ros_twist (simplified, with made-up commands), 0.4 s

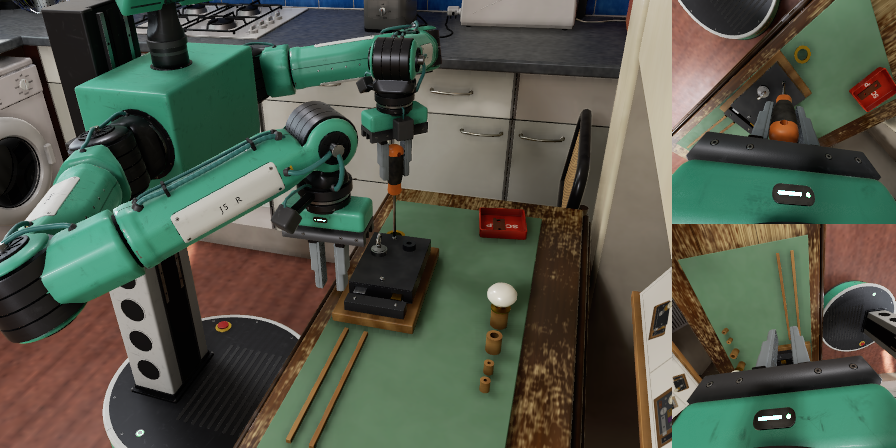R 517 -373 973, 1 0 -100, -100 -3 -1, 19. L 502 -1 959, 0 -1 -100, 74 67 0, 31. Base. Camera 786 -1013 1469, -32 80 -51, 94 35 -5

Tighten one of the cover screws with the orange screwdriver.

right_twist: {linear: {x: 0.001, y: 0.000, z: -0.001}, angular: {x: 0.00, y: 0.00, z: 0.00}}
right_gripper: {position: 0.019}
left_twist: {linear: {x: 0.001, y: -0.001, z: 0.023}, angular: {x: 0.01, y: 0.00, z: 0.31}}
left_gripper: {position: 0.000}
cmd_vel: {linear: {x: 0.000, y: 0.000}, angular: {z: 0.000}}
